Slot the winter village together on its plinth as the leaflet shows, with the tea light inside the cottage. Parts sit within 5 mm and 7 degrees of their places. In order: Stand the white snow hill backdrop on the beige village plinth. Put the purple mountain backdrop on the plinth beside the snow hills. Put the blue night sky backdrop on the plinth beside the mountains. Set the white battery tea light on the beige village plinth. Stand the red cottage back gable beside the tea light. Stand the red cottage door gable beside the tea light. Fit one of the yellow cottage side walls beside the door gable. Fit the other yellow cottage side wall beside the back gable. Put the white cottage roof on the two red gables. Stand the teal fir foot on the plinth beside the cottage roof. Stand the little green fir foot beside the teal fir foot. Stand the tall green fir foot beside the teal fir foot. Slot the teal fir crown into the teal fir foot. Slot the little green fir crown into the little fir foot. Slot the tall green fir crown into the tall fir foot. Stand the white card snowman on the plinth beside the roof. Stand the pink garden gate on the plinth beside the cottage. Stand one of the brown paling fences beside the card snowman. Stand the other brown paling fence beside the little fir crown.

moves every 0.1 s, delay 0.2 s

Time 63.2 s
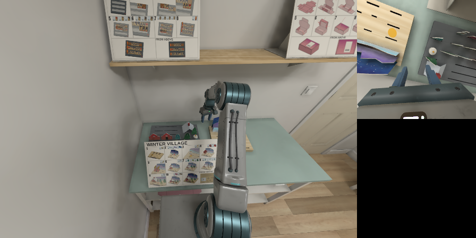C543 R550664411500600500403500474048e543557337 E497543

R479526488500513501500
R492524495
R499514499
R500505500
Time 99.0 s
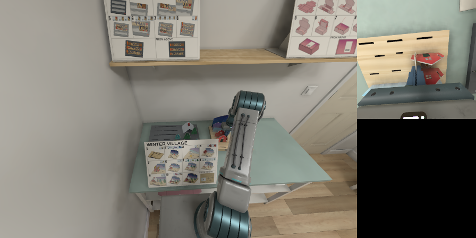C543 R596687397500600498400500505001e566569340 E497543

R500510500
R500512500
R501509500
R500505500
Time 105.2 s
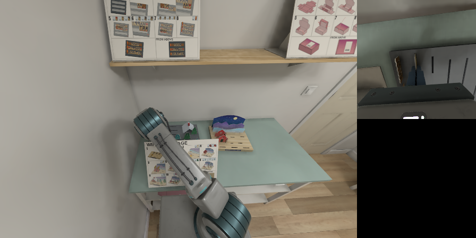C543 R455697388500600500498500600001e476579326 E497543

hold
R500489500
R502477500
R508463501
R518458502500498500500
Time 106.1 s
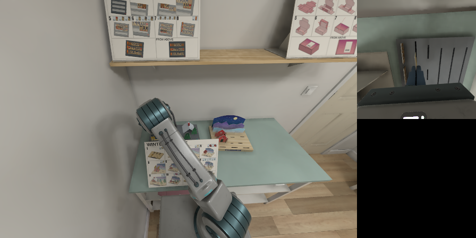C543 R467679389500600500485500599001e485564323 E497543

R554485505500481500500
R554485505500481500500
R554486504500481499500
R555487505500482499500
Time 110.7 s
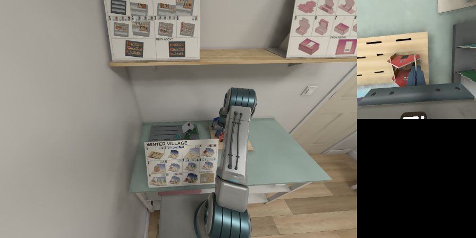C543 R580687398500600499400500506001e558566341 E497543

R500506500
R500511500
R500512500
R500509500
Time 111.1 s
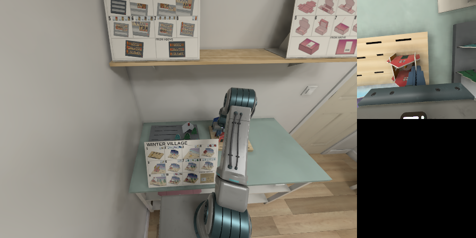C543 R580689398500600499400500506001e558567342 E497543

R500505500
hold
hold
R500502500500500500521
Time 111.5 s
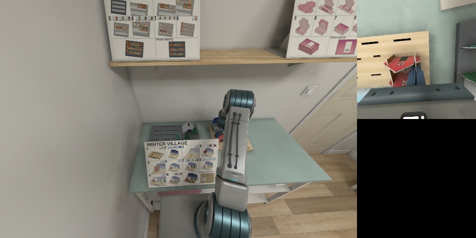C543 R580691398500600499400500506001e558568343 E497543

hold
hold
hold
hold
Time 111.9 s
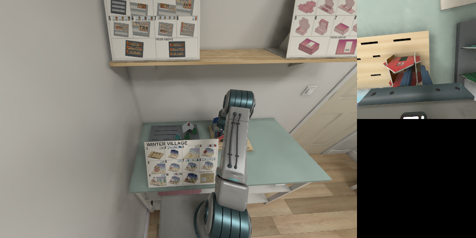C543 R580692398500600499400500506022e558569343 E497543

hold
R500490500500500500512
R500478500
R500462500
R500452499
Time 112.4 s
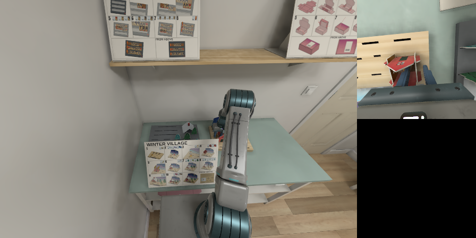C543 R580688398500600499400500506034e558566341 E497543

R498446501
R493448503
R481456510500499500500
R469467516499498500500
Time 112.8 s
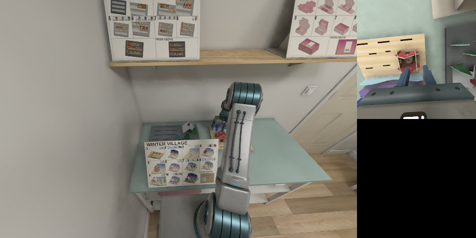C543 R579667399500600499400500506034e555555333 E497543

R459486522499497500500
R455503525500497500500
R453514525500497500500
R453515525500497500500
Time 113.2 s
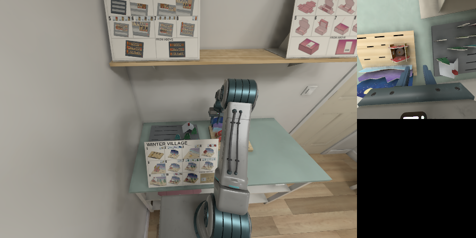C543 R564660407500600499400500502034e547555334 E497543

R453515525500497500500
R453516525501497500500
R453516524501497500500
R454517524501497500500
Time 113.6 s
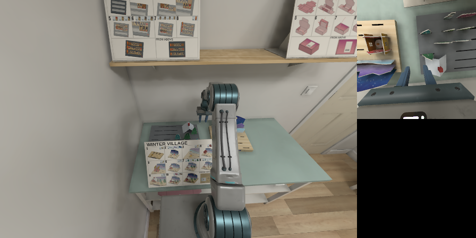C543 R545666417500600499400500498034e538563342 E497543

R458520522501497500500
R465524519
R479524512
R492521505
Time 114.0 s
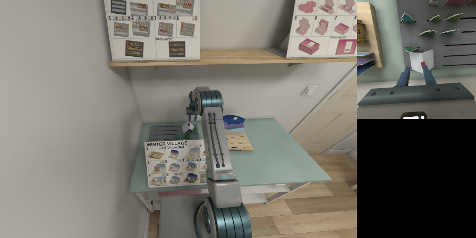C543 R528675426500600499400500494034e530575349 E497543

R500513500
hold
hold
hold
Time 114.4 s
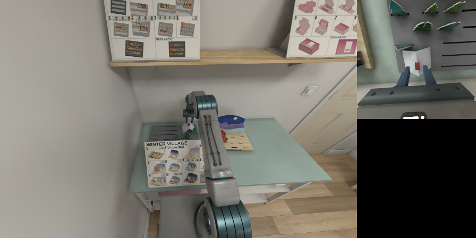C543 R526681428500600500400500494034e529579351 E497543

R500500500
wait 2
R499508501500498500500
R498517502500496500500
R498520502
R499515501
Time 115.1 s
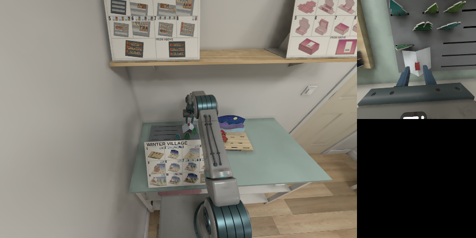C543 R526683428500600500400500493034e529581352 E497543

R500508500
hold
hold
hold
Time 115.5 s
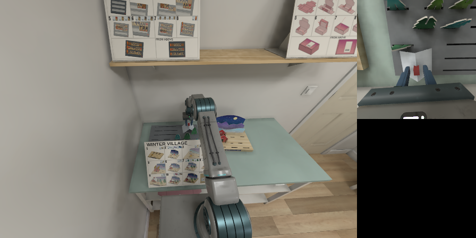C543 R525688428500600500400500491034e529584353 E497543

R500500499500500500466
hold
R500500500
hold
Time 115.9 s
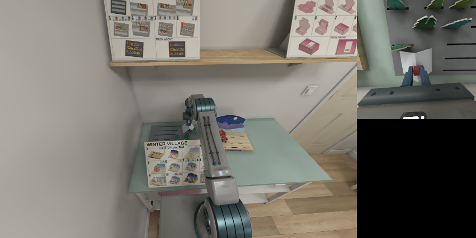C543 R525688428500600500400500491013e529584353 E497543

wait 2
R500489500
R501477500
R502462499
R504454497
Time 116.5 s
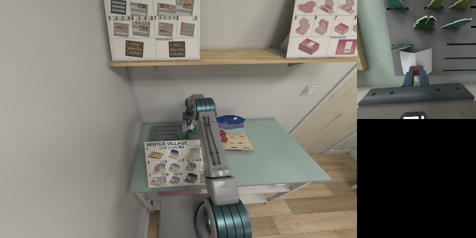C543 R525685428500600500400500491013e529581351 E497543

R512451494500501500500
R523455489
R535465484500502500500
R543474480499503500500
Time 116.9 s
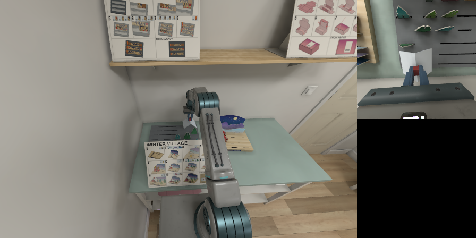C543 R529667427500600500400500492013e532569346 E497543

R547484477499504500500
R548489477500503500500
R549495477500503500500
R550499477499503500500
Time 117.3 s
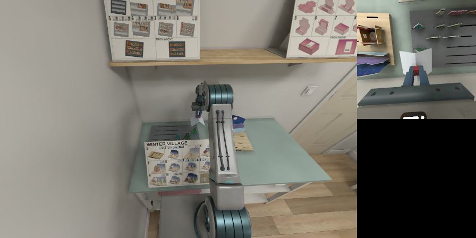C543 R546658418500600500400500496013e540558338 E497543

R550504477499503500500
R549509477500503500500
R548512477500504500500
R547516477
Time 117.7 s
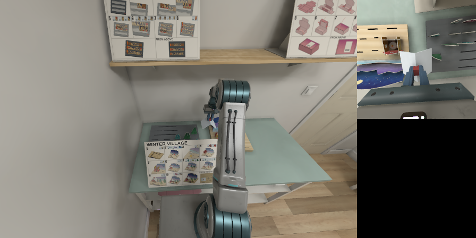C543 R566658408500600500400500500013e549554334 E497543

R543521480499503500500
R536525483
R521524490500502500500
R508520496
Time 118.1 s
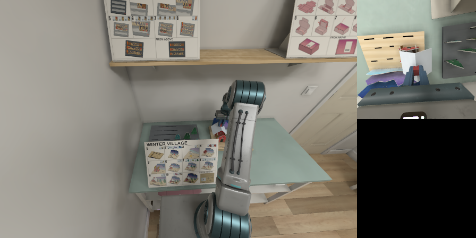C543 R584665399500600499400500505013e558556333 E497543

R500513500
hold
R500500500
hold
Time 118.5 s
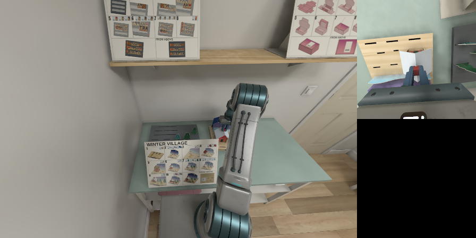C543 R588672398500600499400500506013e560559335 E497543

hold
hold
R500502500
R501505499
R501507499
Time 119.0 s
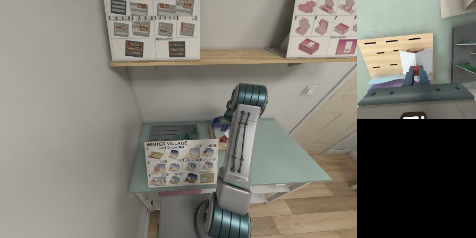C543 R588672398500600499400500506013e560559335 E497543

R500506499
R500505500
R500505500
R500504500
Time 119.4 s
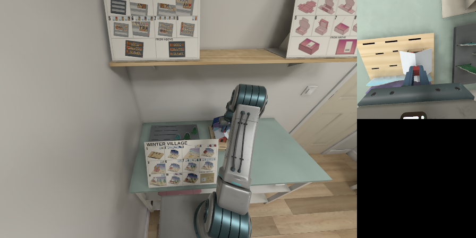C543 R588675397500600499400500506013e561560336 E497543

hold
hold
R500501500500500500517
hold
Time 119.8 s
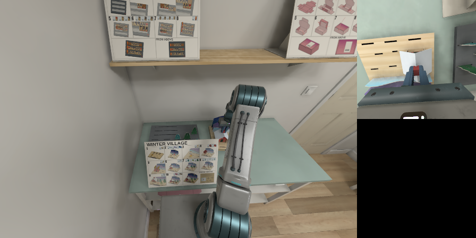C543 R588676397500600499400500506013e561560336 E497543

hold
hold
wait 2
R500489500
R499476500
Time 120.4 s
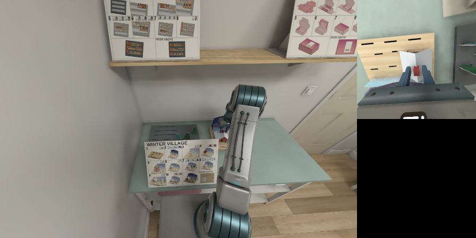C543 R588676397500600499400500506030e561560336 E497543

R495462500
R488457500500501500500
R475467501500510500500
R463484501500521500500
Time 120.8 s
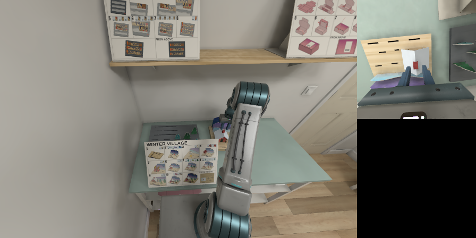C543 R587665397500600500400500506030e559556333 E497543

R452501502499527500500
R447508502499528500500
R445512501500527500500
R445512502500527501500
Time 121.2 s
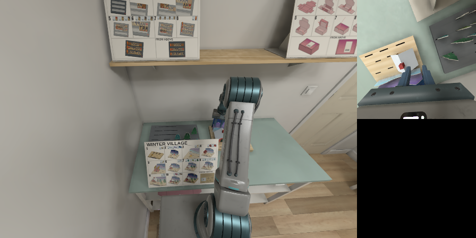C543 R568660398500600499408500539030e546550330 E497543

R445512501500527501500
R445512502500527500500e461505504
R444512502500527500500e459507503
R445512502500527500500
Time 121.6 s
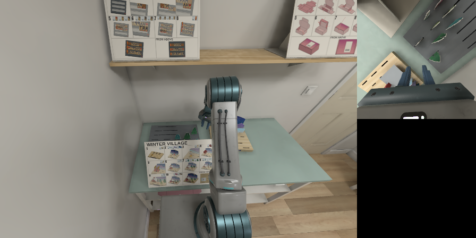C543 R546665399499600500429500571030e531551332 E497543

R446513502500527500500
R446512502500527500500
R445512501500527500500
R445512501500527500500
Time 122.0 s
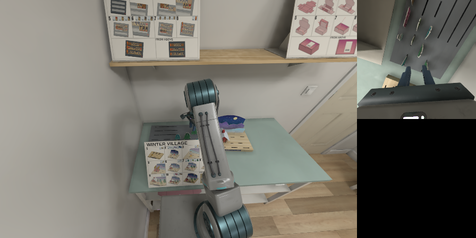C543 R523671400500600500461500592030e515556333 E497543

R452516501500524500500
R462520501500519500500
R478522501500511500500
R491521501
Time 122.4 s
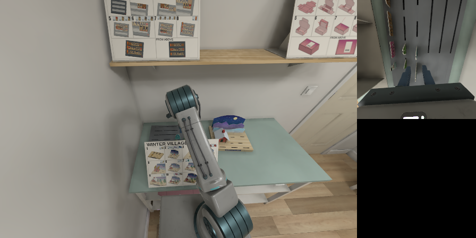C543 R504677401500600499494501600030e502562333 E497543

R499513500
hold
R501500500501500500500
hold
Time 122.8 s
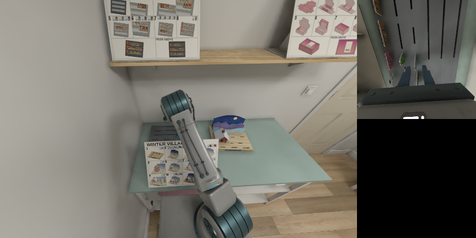C543 R501683401500600499497501600030e500566335 E497543

R500500500
hold
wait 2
R501509499500500500492
R501517498
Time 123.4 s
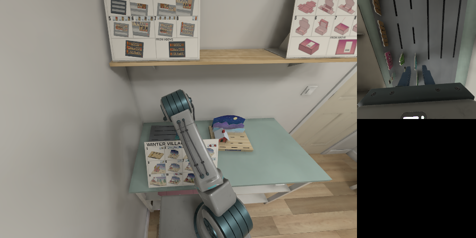C543 R501683401500600500498500600030e500566335 E497543

R501520498
R500515500
R500508500
hold
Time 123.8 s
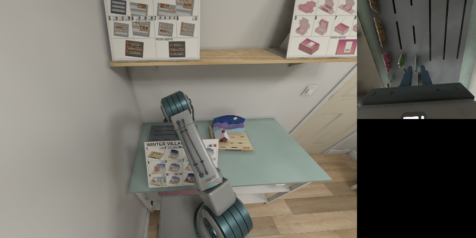C543 R502689401500600500498500600022e499569337 E497543

hold
hold
R501500500500500500478
hold
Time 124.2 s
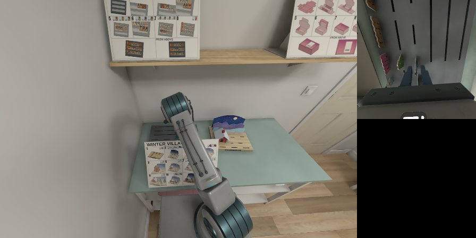C543 R501690401500600500498500600022e499570337 E497543

R500500500
hold
hold
hold
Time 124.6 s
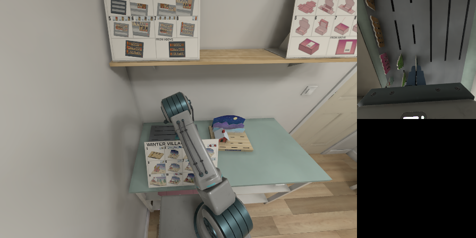C543 R501690401500600500498500600002e499570337 E497543

R500489500
R501476500
R503460500
R507451501
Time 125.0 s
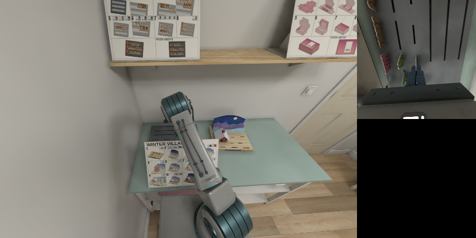C543 R502686401500600500498500600002e500567335 E497543

R517450503
R530456505
R544469508499501500500
R552479511
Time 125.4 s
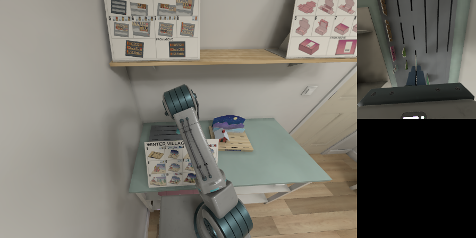C543 R508667402500600501498499600002e505557330 E497543

R555487511500502500500
R556489511
R556490509500501500500
R557491509500501500500
